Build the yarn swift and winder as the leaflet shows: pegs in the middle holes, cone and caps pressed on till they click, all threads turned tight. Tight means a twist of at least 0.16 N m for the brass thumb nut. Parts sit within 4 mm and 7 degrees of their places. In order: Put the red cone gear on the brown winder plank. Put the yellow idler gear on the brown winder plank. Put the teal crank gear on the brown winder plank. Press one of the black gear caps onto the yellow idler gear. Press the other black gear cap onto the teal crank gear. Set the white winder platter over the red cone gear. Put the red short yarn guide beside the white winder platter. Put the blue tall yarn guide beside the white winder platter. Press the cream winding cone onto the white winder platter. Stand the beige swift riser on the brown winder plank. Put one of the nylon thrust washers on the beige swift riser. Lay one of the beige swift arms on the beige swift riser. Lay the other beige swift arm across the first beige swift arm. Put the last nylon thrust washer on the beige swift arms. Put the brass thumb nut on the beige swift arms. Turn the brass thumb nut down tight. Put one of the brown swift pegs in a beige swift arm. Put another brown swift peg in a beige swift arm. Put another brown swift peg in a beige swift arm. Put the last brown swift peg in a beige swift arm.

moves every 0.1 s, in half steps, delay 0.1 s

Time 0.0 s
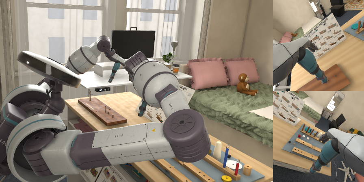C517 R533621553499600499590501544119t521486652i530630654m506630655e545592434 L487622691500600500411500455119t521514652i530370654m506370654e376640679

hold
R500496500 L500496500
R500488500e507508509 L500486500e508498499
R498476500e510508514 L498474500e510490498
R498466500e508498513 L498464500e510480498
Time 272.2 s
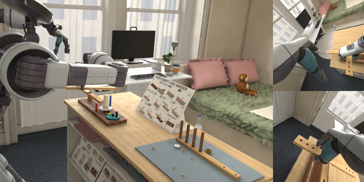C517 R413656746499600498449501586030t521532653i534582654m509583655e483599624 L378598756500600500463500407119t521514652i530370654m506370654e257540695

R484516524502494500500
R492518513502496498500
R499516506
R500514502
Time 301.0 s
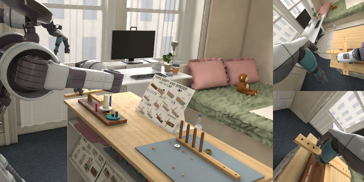C517 R410669751516598514444497583030t521533653i534583655m509583655e477608626 L378597755500600500463500407119t521514652i530370654m506370654e257540695

R500504500
R500504500
R500504500
hold
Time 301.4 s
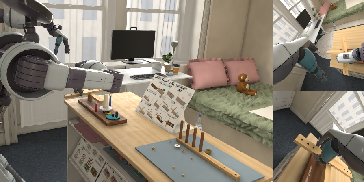C517 R410669751516598514444497583030t521533653i534583655m509583654e477609626 L378597755500600500463500407119t521514652i530370654m506370654e257540695

hold
hold
R500496500
R498494500
R498492500
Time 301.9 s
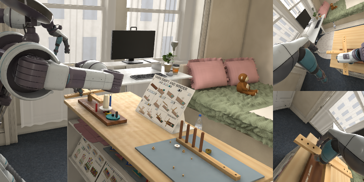C517 R410669751516598514444497583030t521533653i534583655m509583654e477609626 L378597755500600500463500407119t521514652i530370654m506370654e257540695

R498494500
hold
R500498500
hold
hold
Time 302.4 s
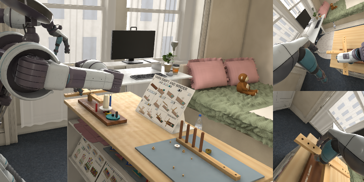C517 R410668751516598514444497583030t521533653i534583655m509583655e477608626 L378597755500600500463500407119t521514652i530370654m506370654e257540695

hold
R500498502
hold
R500500502
R500502500
R498502500
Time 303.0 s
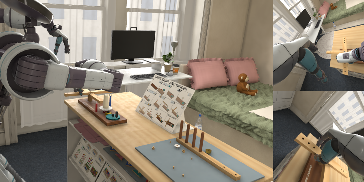C517 R410668751516598514444497583030t521533653i534583655m509583655e477608626 L378597755500600500463500407119t521514652i530370654m506370654e257540695

R498502500
hold
hold
hold
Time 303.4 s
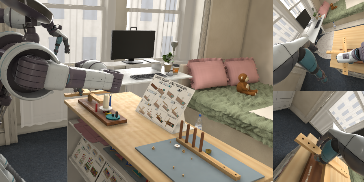C517 R410669751516598514444497583030t521533653i534583655m509583655e477608626 L378597755500600500463500407119t521514652i530370654m506370654e257540695

R500500500
R502500498
R502502498
hold
R500504500m499486494
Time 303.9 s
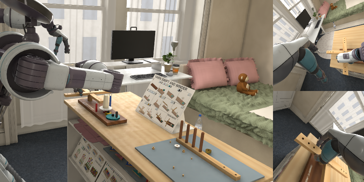C517 R410669751516598514444497583030t521533653i534583655m509583655e477609626 L378597755500600500463500407119t521514652i530370654m506370654e257540695

R500504500
hold
hold
R500502500
R500506500
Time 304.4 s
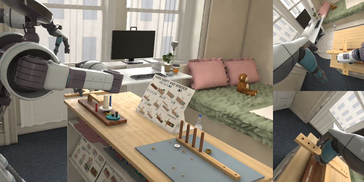C517 R410670751516598514444497583030t521533653i534583655m508583655e477609626 L378597755500600500463500407119t521514652i530370654m506370654e257540695

R500508500
R500506500
R500504500
hold
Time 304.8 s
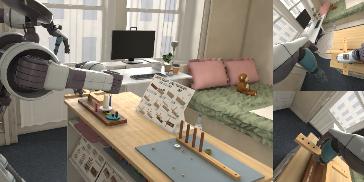C517 R410671751516598514444497583030t521533653i534583655m508583655e477610626 L378597755500600500463500407119t521514652i530370654m506370654e257540695

hold
hold
R500500500500500502500t501513497i499493499m500493498
Rt501500500i500499500m500499500
Rt500499500i500501500m500501500
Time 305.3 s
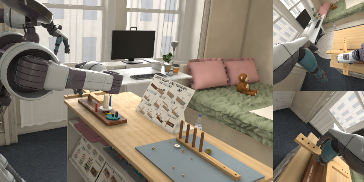C517 R410671751515598514444497583030t521532653i534583655m508583655e477610626 L378597755500600500463500407119t521514652i530370654m506370654e257540695

hold
Rt500501500i500501500m500501500
Rt500500499i500501500m500501500
Rt500498500i500504500m500503500
Rt500497500m500503500
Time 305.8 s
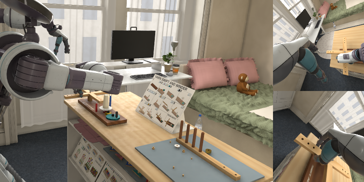C517 R410671751515598514444497583035t521530653i534585655m508585655e477610626 L378597755500600500463500407119t521514652i530370654m506370654e257540695

Rt500498500i500502500
Rt500499500
Rt500501500
hold
Ri500499499
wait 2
R500492500t500498500i500503500m501502499
R500480500
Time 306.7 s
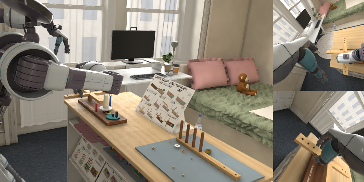C517 R410671751515598514444497583038t521528653i534587654m508588655e477610626 L378597755500600500463500407119t521514652i530370654m506370654e257540695

R500456500e508468503
R500434498
R500416500
R500414500
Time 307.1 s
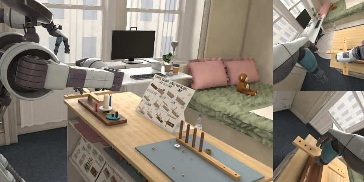C517 R410663751515598514444497583043t521527653i534590654m509590654e478605626 L378597755500600500463500407119t521514652i530370654m506370654e257540695

R500420500
R500434500e505458505
R500458500
R502480500
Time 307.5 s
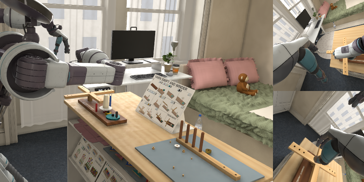C517 R410646751515598514444497583043t521527653i534590654m509590654e479597627 L378598755500600500463500407119t521514652i530370654m506370654e257541695

hold
hold
R500500500
hold
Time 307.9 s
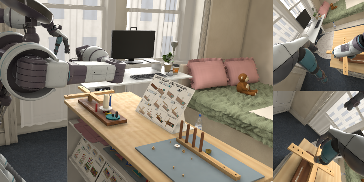C517 R410644751515598514444497583043t521527653i534590654m509590654e480595627 L378597755500600500463500407119t521514652i530370654m506370654e257541695

B500501501
B501505507
B502512518
B503520530
B503527540
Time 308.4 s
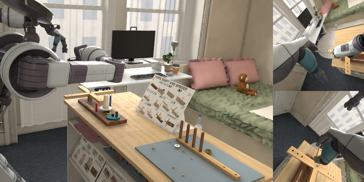C517 R406643753514598515442496582043t521526653i534590654m509590654e478595632 L374597757500600501465500406119t522514652i530370654m506370654e253541695

B503531544
B503531544
B503526538
B503519529
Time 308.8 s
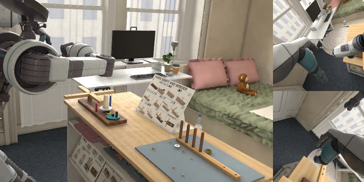C517 R373644771513598516432497573043t521526653i534590654m509590654e464595656 L340598770500600500478500402119t521514652i530370654m506370654e234541691

B502510516
hold
hold
hold
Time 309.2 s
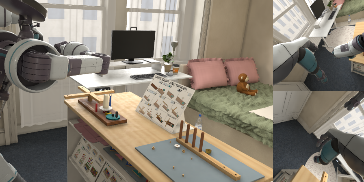C517 R364644774512598516429497570043t521526653i534590654m509590654e456595667 L331598772500600500482500402119t521514652i530370654m506370654e225541689

hold
hold
hold
hold
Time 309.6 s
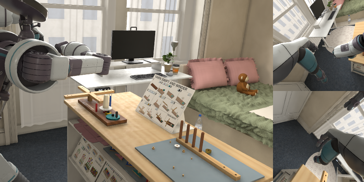C517 R364644774512598517429497570043t521526653i534590654m509590654e457595667 L331597772500600500482500402119t521514652i530370654m506370654e225541689

hold
hold
hold
R500498500t500502500i500499500m500499500
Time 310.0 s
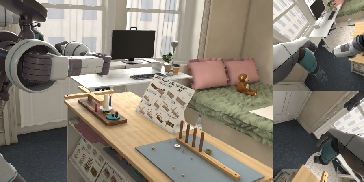C517 R364644774512598517429497570043t521526653i534590654m509590654e457595667 L331597772500600500482500402119t521514652i530370654m506370654e225541689

R505496497500502500500t500501500i499500500m500500501
R519492485500508502500t501506499i499498500m500498500
R535490471502514502500t500501500i500499500m500499500
R560492453501520504500t500501500
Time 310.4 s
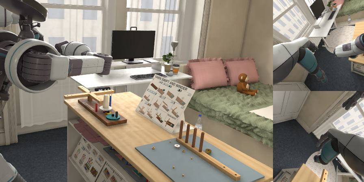C517 R366643772512598516432496573038t522530653i533589654m509589654e459595666 L331598772500600500482500402119t521514652i530370654m506370654e225541689

R577496437501528506500t500506499i500497499m500496499e582506444
R588502429501532508500t500499500i500499500m500499500e587510433
R588504427501534508500t500501500m500499500e584514428
R590506427501534506500t500505500i500497500m500498500e578516425
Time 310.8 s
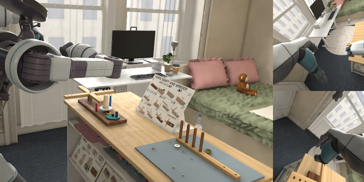C517 R383642759510598515448492585035t522532652i533587654m509587654e475596655 L331597772500600500482500402119t521514652i530370654m506370654e225541689

R590508427501534506500t500498500i500501500m500501500e573518422
R590504427499534506500i500500501m500501500e567516421
R591506425499534506500t500495501e561516420
R591506425499536506500i500499500e557516420
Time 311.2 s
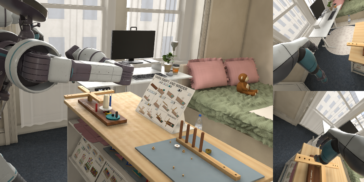C517 R402643743509599514471489595036t521530653i534587655m509587654e491600638 L331597772500600500482500402119t521514652i530370654m506370654e225541689

R591506425499536504500e551514417
R590506427499534504500e547512416
R590506427499534504500e544510414
R591508425499536506500e540512413
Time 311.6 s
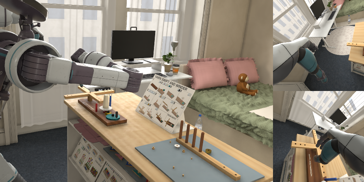C517 R421644728508599513496487599037t522529654i533586655m509587654e502603620 L331597772500600500482500402119t521514652i530370654m506370654e225540689

R592504427499536506500e536508413
R591508425497534504500e532506412
R590506427497534504500e530504410
R590504427499534504500e526502409
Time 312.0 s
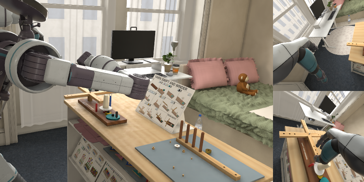C517 R440646712507599511522488597037t522529654i533586655m509587654e511606600 L331597772500600500482500402119t521514652i530370654m506370654e225541689

R591508425499536504500e522502408
R593508425497536504500e516500409
R592510427497536504500e512498409
R590514427497534504500e510498408
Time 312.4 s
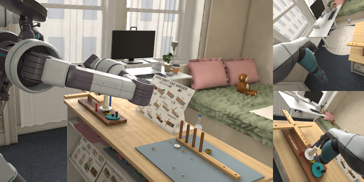C517 R459647697506599509546489588037t522529654i533586655m509587654e516607580 L331597772500600500482500402119t521514652i530370654m506370654e225541689

R590518427497534504500e506498408
R590518427497534504500e502496409
R588516427499534504500e497494413
R588520427499536504500e495494414
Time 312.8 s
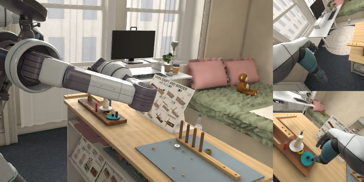C517 R478650681504600508567491574037t522529654i533586655m509587654e517606560 L331597772500600500482500402119t521514652i530370654m506370654e225540689

R590520427500536502500e492492420
R590518429498534502500e492490422
R588522427497534504500e489492425
R588516427497534504500e487488429
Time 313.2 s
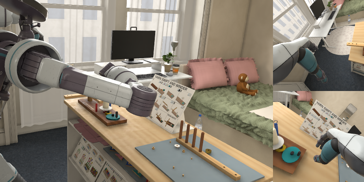C517 R497655666503600506583494555037t522529654i533586655m509587654e516605542 L331598772500600500482500402119t521514652i530370654m506370654e225541689

R588516427498534502500e486486435
R588518429498534502500e485486439
R588520429498534502500e485488443
R590518427498536502500e485486451
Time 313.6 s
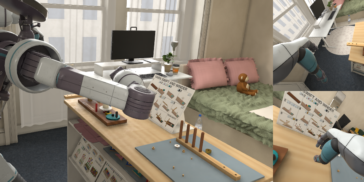C517 R515658651502600504594497533037t522529654i533586655m509587654e513602528 L331597772500600500482500402119t521514652i530370654m506370654e225541689

R588520427498536502500e485490451
R588518427498534502500e486488457
R588518427498534502500e487488466
R588518427498534502500e487490466
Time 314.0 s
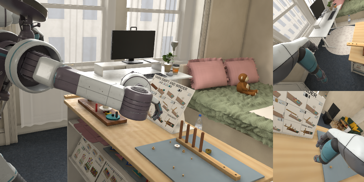C517 R534662635501600503600499508037t522529654i533586655m509587654e510599517 L331597772500600500482500402119t521514652i530370654m506370654e225541689

R588518429498534502500e490492474
R588522429498534500500e491494478
R585528432498534500500e494498487
R583536434498532500500
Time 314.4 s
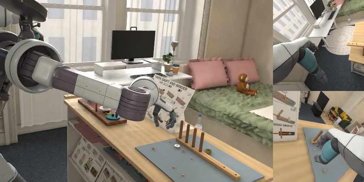C517 R553667620500600501598500483037t522529654i533586655m509587654e507597511 L331597772500600500482500402119t521514652i530370654m506370654e225541689

R577548437498530500500
R563554447498524500500
R549550461498518500500
R528538476498512500500
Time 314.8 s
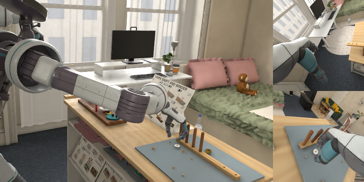C517 R568677608499600500593501463037t522529654i533586655m509587654e506599510 L331597772500600500482500402119t521514652i530370654m506370654e225541689

R514526490
R502514498
hold
hold
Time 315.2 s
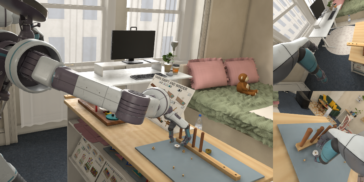C517 R571681606499600500592501460037t522529654i533586655m509587654e507601511 L331597772500600500482500402119t521514652i530370654m506370654e225541689

R500500500
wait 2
R500502500
R500506500
R500516502
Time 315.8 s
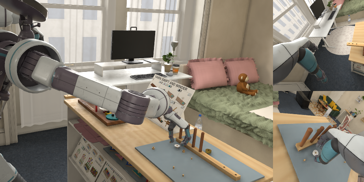C517 R571682606499600500592501460037t522529654i533586655m509587654e507601511 L331597772500600500482500402119t521514652i530370654m506370654e225541689

R500522502
R500524500
R500522500500500498500
R500514500
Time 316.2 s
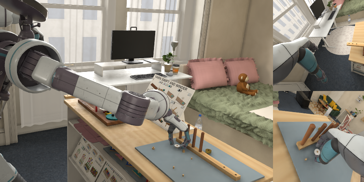C517 R571686606499600500592501460037t522529654i533586655m509587654e507602512 L331597772500600500482500402119t521514652i530370654m506370654e225541689

R500506500
hold
Rt500503500i500499500m500499501
Rt500506500i500495500m500496501
Rm500495500
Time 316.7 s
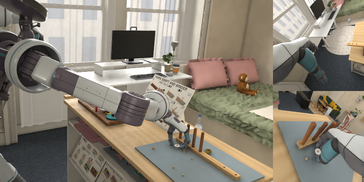C517 R571687606500600500592500460037t521529653i533586654m509587654e507603512 L331597772500600500482500402119t521514652i530370654m506370654e225541689

Rt500506500i500495500m500494500
Rt500507499i500495500m500494500
Rt500508499i500495500m500495500
Rt500508499i500499500m500499500
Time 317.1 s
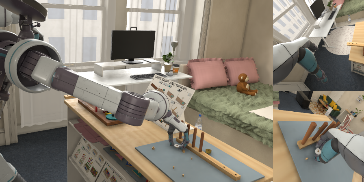C517 R571687606499600500592501460028t521532654i534580655m509581655e507603512 L331598772500600500482500402119t521514652i530370654m506370654e225541689

Ri500501500
Rt500503499i500499499m500499499
Rt501505498i500496499m499496498
Rt501505499
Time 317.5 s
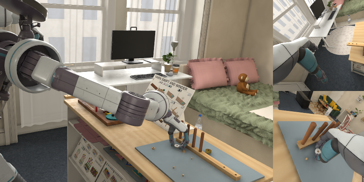C517 R571687606500600500592501460024t521535654i534579655m509580655e507603512 L331597772500600500482500402119t521514652i530370654m506370654e225541689

hold
Rt500506499m500498500
hold
hold
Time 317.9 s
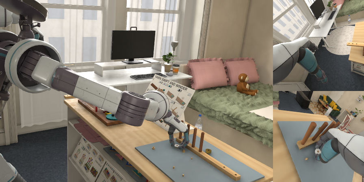C517 R571687606500600500592500460023t521535654i534578654m509578654e507603512 L331597772500600500482500402119t521514652i530370654m506370654e225541689

R500498498
R500488500
R497468504e502484498
R493450509
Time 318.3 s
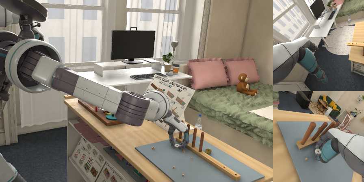C517 R571686606500600500592500460022t521535653i534578654m509578655e507603512 L331597772500600500482500402119t521514652i530370654m506370654e225541689

R480434521500496500500
R466428537500494502500
R453426551500492500500
R445432564500490500500
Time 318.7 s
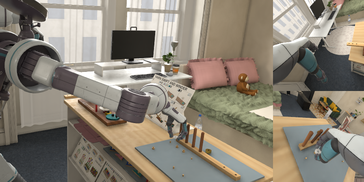C517 R567673610500600500593500462022t521535653i534578654m509578655e507599512 L331597772500600500482500402119t521514652i530370654m506370654e225541689

R436448573498488502500e518498539
R431460578498488502500e521500550
R426474584500488502500e521508558
R424482585500488502500e521516562
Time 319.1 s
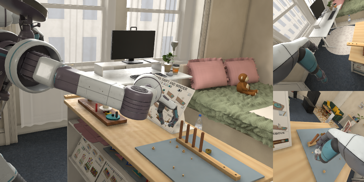C517 R554662625500600500595500470022t521535653i534578654m509578655e510599519 L331597772500600500482500402119t521514652i530370654m506370654e225541689

R424488585500486502500e520518568
R424486587500486500500e517516573
R424486587500486500500e516516577
R424486587500486500500e513516583
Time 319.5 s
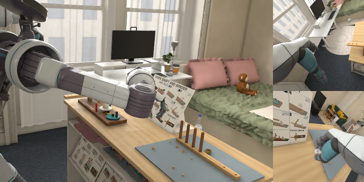C517 R538658643500600500598500479022t521535653i534578654m509578655e514602533 L331597772500600500482500402119t521514652i530370654m506370654e225541689

R424490585500486502500e511518585
R424484587500486502500e510512591
R422488587500486502500e508512594
R422486587500486500500e503506596
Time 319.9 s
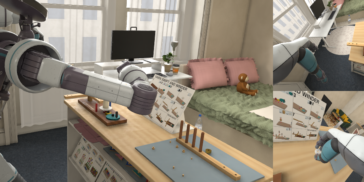C517 R521655661500600500599500489022t521535653i534578654m509578655e517605551 L331598772500600500482500402119t521514652i530370654m506370654e225541689

R422486587500486500500e505476596
R422488587500486500500e507442598
R424486585500486500500e505422600
R424484585500486502500e496420601
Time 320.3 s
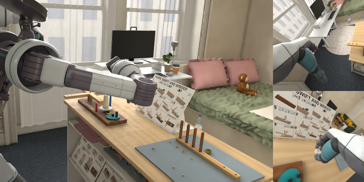C517 R505653679500600500600500499022t521535653i534578654m509578655e518601572 L331597772500600500482500402119t521514652i530370654m506370654e225541689

R424484585500486502500e488440601
R424484587502486502500e480444600
R424488585502486500500e474460599
R424484585502486500500e469478596
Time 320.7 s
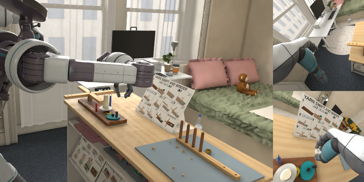C517 R488650697499600499600501509022t521535653i534578654m509578655e515587594 L331598772500600500482500402119t521514652i530370654m506370654e225541689

R422492585500486502500e465498594
R424492587500486500500e461498593
R424498587500486500500e455500592
R422506585502486500500e452506588
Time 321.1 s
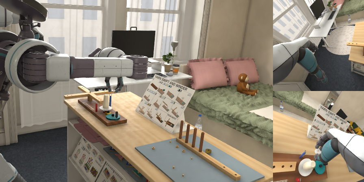C517 R472647715499600499598501519022t521535653i534578654m509578655e508584614 L331597772500600500482500402119t521514652i530370654m506370654e225540689

R422510585502486500500e451508583
R424520583502486500500e447512581
R424526583502486500500e443516578
R426526584502486500500e440516574
